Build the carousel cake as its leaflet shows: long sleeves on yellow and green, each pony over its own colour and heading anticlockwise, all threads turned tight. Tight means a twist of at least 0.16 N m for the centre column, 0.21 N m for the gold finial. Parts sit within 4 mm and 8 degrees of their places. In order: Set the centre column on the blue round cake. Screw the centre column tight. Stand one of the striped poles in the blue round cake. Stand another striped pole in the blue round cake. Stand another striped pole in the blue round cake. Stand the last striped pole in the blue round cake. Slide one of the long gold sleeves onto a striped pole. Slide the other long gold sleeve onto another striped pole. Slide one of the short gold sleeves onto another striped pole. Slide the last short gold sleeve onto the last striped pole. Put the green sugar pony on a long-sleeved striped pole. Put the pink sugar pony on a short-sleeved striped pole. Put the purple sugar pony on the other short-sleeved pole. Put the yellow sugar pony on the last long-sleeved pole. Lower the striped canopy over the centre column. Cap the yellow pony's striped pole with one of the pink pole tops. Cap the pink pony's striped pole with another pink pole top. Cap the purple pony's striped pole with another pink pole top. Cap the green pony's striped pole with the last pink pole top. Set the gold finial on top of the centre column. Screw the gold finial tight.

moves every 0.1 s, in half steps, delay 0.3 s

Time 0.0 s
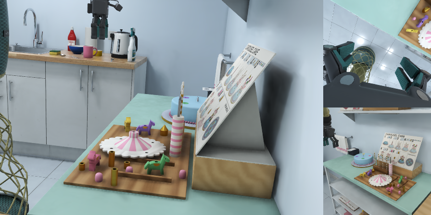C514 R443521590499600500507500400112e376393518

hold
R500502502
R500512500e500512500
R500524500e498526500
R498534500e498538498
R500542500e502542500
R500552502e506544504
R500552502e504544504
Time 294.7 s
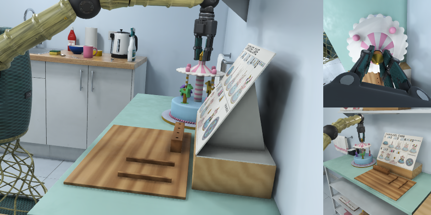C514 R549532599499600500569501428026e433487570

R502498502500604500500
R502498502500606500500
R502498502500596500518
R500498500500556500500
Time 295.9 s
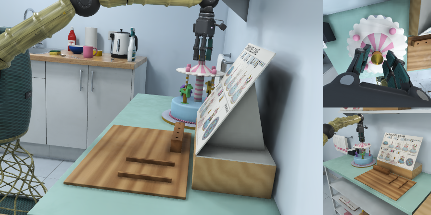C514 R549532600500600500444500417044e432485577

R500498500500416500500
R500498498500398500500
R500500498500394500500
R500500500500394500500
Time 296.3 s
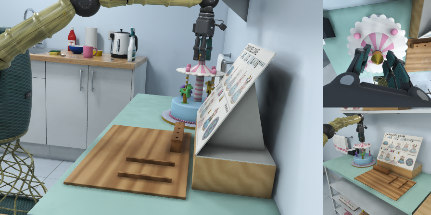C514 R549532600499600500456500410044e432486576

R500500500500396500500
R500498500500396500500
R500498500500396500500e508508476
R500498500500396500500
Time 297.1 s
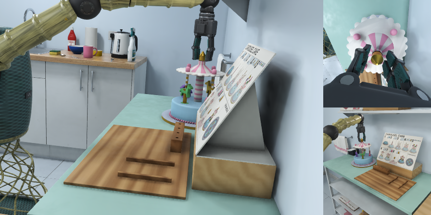C514 R550532599499600500594501467044e435488567

R498498500500396500500
R500498500500396500500
R500498500500396500500
R498498500500396500500
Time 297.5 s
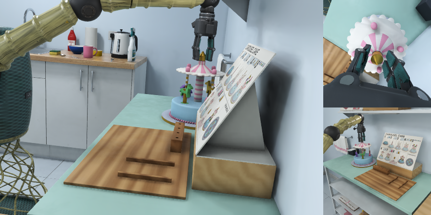C514 R550532600499600500594501535044e435489565

R498498502500396500500
R498498502500406500500e506510484
R500498502500444500500
R498498500500482500500
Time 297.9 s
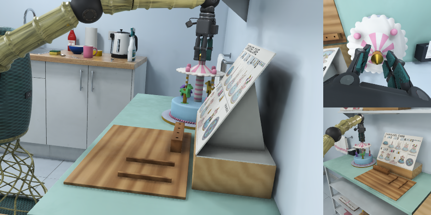C514 R550532599499600500541500591044e437491563

hold
R498498500500500500460
R500498502500500500460
R500498502500500500460
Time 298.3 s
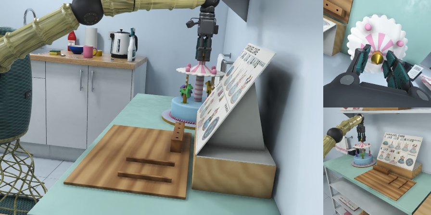C514 R550532600499600500497500600044e438493560

R500498500500500500470
R498498500
hold
hold
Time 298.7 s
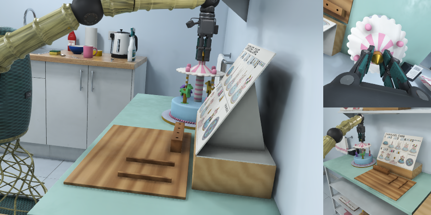C514 R550532600499600500496500600026e438493561

hold
R498498500500546498500
R498498500500590498500
R498498502500606498500
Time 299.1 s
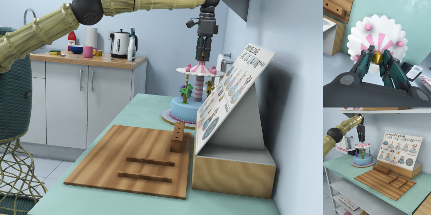C514 R550532600499600500496500600025e438493561

R500498502500606498500
R500498502500606500500
R498498500500606500500
R498498500500606498500
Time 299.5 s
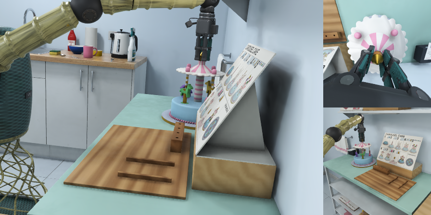C514 R550532600499600500563500577025e436491563

R498498500500606498500
R498498502500606500500e496496512
R500498502500606500500
R500498502500606500500
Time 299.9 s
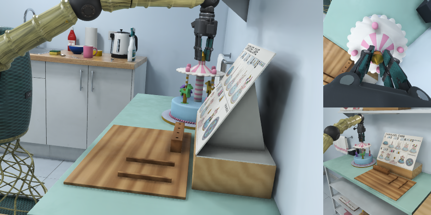C514 R550532599499600500598501519025e435489565

R500498502500606500500
R500498502500606500500
R500498502500606500500
R500498502500606500500
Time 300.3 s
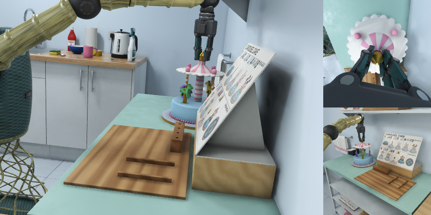C514 R550532599499600501582501443025e434488568

R500498502500606500500
R500498502500606500500
R500498502500604500500
R500498500500594500519
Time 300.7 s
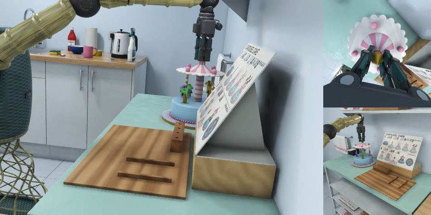C514 R549532599500600501516501401025e433486572

R500498500500556500500
R498498500500518500500
hold
hold
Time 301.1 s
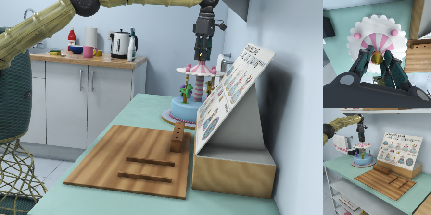C514 R550532599500600500447500415041e432485576

hold
R500498500500456500500
R500498500500412500500e508506478
R500498500500396500500
R500498500500394500500
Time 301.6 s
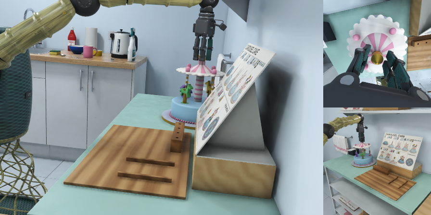C514 R549532599500600500445500417045e431485577

R500498500500394500500
R500498500500396500500
R500498500500396500500
R500498500500394498500
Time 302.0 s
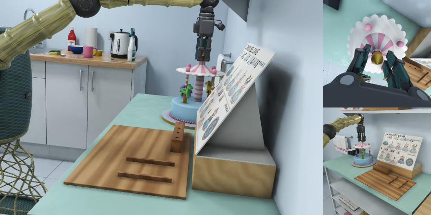C514 R549532600499600500523501403045e433487572

R498498500500394498500
R498498500500396500500
R498498500500396500500
R500498500500396500500
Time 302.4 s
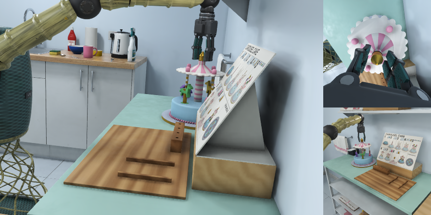C514 R550532600499600500580501441045e434487569

R500498500500396500500e508510482
R500498500500396500500
R500498500500396498500
R500498500500396498500
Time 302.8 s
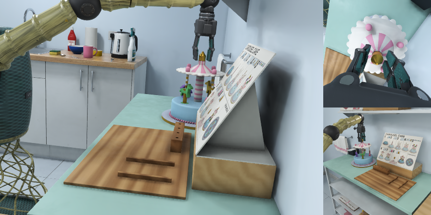C514 R549532600499600500599501516045e435489566

R498496500500396500500
R498496502500396500500
R500496502500406500500
R500496500500444500500
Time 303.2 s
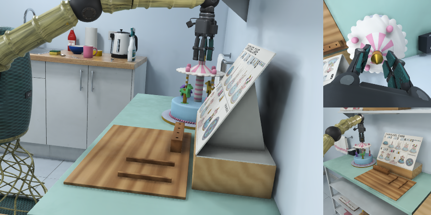C514 R550532600500600500549500587045e437491562

hold
hold
R498496500500500498460
R498496500500500498460
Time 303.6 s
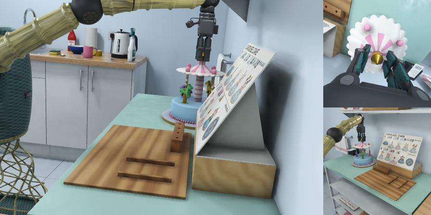C514 R550532600499600500497500600045e437492561

R498496500500502500460
R498496502500502500474
hold
R498496500
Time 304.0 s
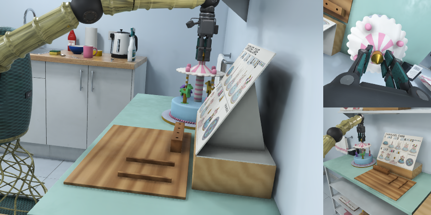C514 R550532600499600500496500600026e437491560

hold
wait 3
R498496500500544500500e500500500
R498496502500588500500
R498496502500604500500
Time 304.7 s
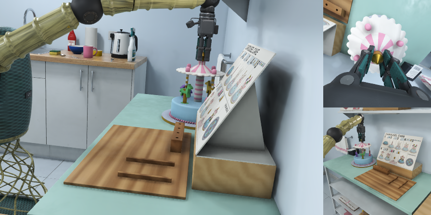C514 R550532600499600500497500600026e437492561

R498496502500606500500
R498496502500606500500
R498496502500606500500
R498496502500606500500
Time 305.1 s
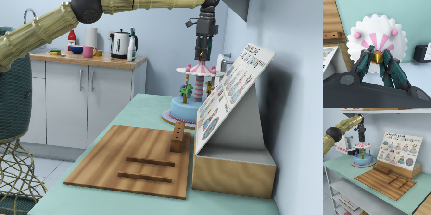C514 R550532599499600500555500583026e437491562

R498496502498606500500
R498496502498606500500
R498496504500606500500e496496512
R498496502500606500500
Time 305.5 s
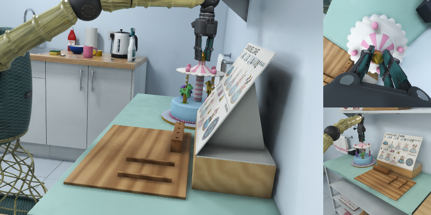C514 R550532599499600501600501509026e435488566

R500496502500606500500
R500496502500606500500
R500496502500606500500
R500496502500604500500
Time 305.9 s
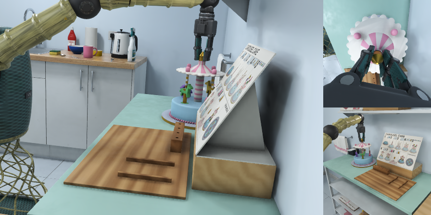C514 R549532599499600500576501435026e434487569

R500496502500604500500
R500496502500606500500
R500496502500606500500
R500496502500594500518
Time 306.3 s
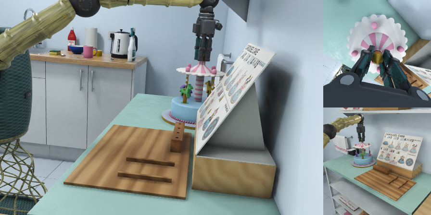C514 R549532599500600500516500401026e433486572

R500496500500556500500
hold
R500498500500502500500
hold
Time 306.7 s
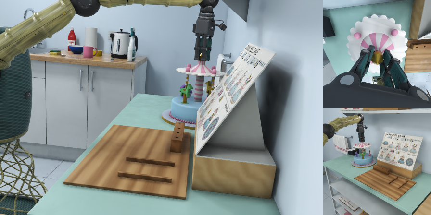C514 R549532600499600500445500416043e432486577

hold
R500498500500454500500
R500498500500410500500
R500498500500396500500e503504474
R500498500500394500500
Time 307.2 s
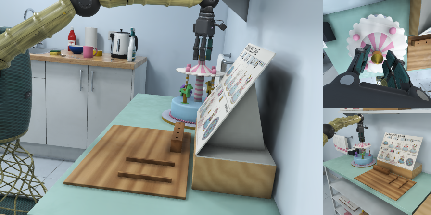C514 R549532600499600500444500417044e432486577

R500498500500394500500
R500498500500394500500
R500498500500394500500
R500498500500396500500
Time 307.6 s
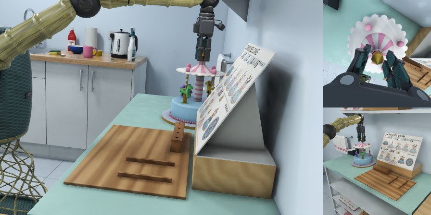C514 R549532600499600500513500401044e433487572

R498498500500396498500
R498498500500394498500
R498498500500394500500
R500498500500396500500
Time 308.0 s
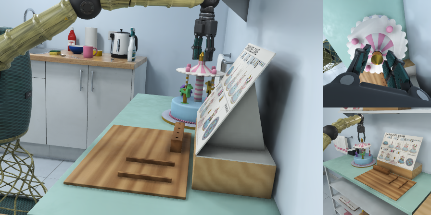C514 R550532600499600500580501440044e434488569

R500498500500396500500
R500498500500396500500
R500498500500396500500e508512482
R500498500500396500500
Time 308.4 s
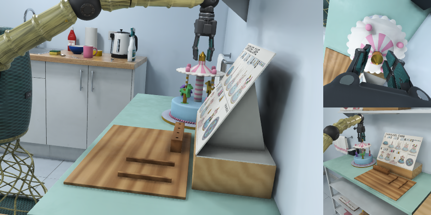C514 R550532600500600500597500526044e435489565

R498498498500396500500
R498498498500396500500
R498498500500406500500
R500498500500444500500
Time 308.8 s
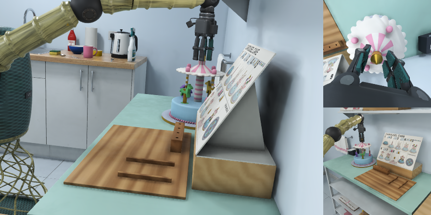C514 R550532600499600500549500587044e437491562

hold
hold
R498498500500502498460
R498498500500502498460
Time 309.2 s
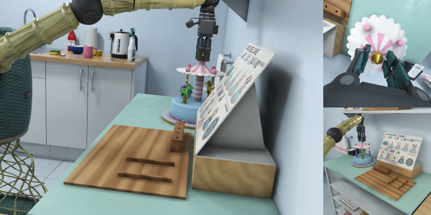C514 R550532600499600500496500600044e438493561

R498498502500500500461
hold
hold
hold
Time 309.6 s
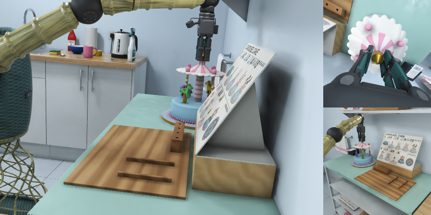C514 R550532600500600500497500600026e437492560

hold
hold
R498496502
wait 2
R498496502500544500500
R498496502500588500500
R498496502500602500500
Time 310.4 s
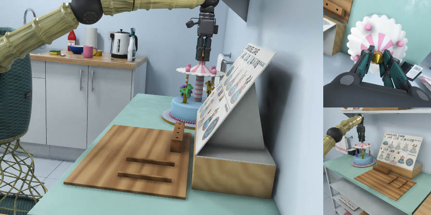C514 R550532600500600500497500600025e437492561

R498496502500602500500e496496508
R498496502500604500500
R498496502500604500500
R498496504500604500500
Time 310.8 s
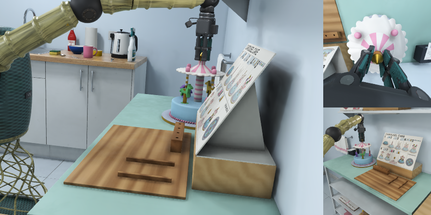C514 R550532600500600500555500583025e436491563

R498496504500602500500
R498496504500604500500
R498496504500606500500
R498496504500608500500
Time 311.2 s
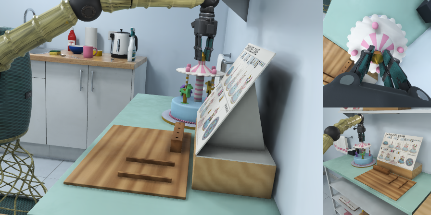C514 R550532599499600500599501510025e435489566

R498496504500608500500
R498496504500608500500
R500496504500608500500
R500496504500608500500
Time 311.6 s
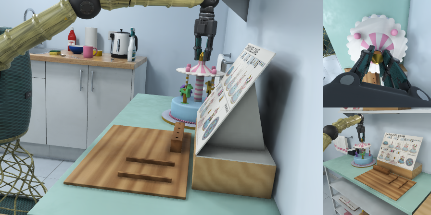C514 R549532599499600500576501434025e434487569

R500496504500608500500e496498514
R500496504500594500500
R500496504500572500500
R500496504500558500500
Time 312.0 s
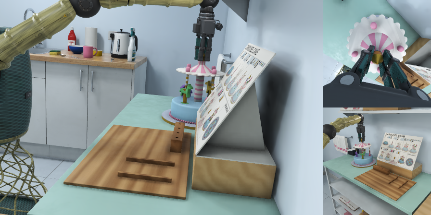C514 R549532599499600500513500401025e433486573

R498496504500554500500
R498496504500554500500
R498496504500556500500
R498496504500556500500
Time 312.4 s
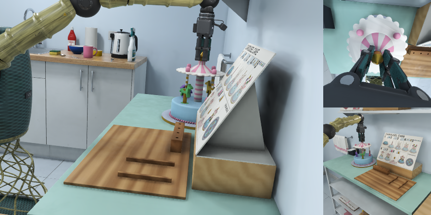C514 R550532599499600500462500407025e432486575

R498496504500556500500
R498496504500554500500
R498496504500556500500
R498496504500558500500
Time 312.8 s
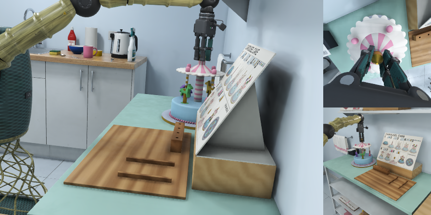C514 R550532599499600500429500430026e432486577

R498496504500558500500
R498496504500558500500
R498496504500556500500
R498496504500542498500
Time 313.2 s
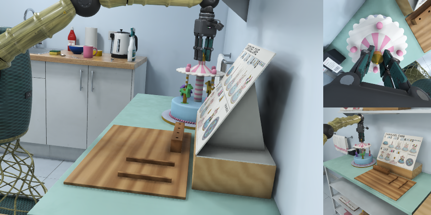C514 R550532600499600500408499462026e431486579

hold
R498496504500506500500
hold
hold
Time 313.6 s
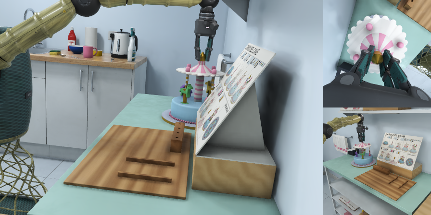C514 R549532600500600500400500495025e431485581

R498496502500512500500
R498496502500526500500
R500496504500536500500
R500496504500538500500
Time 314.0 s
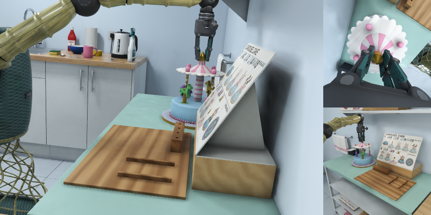C514 R549532600500600500400500498026e431485582

R498496502500530500500
hold
hold
R500496502500506500500
